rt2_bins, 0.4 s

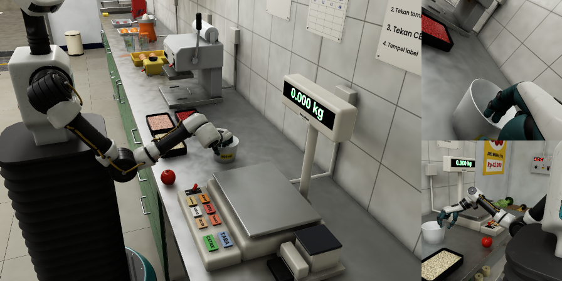R 586 -108 77, 22 26 -94, 60 72 34, 27, tips 15 26 124, 23 68 126, 6 68 125, -10 40 66, -21 39 60. Camera 154 -1272 819, 28 82 -49, 95 -32 0

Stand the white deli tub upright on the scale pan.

0 128 128 127 128 128 128 201 128 132 128 128 123 128 128 124 128 128 128 128 128 128 128
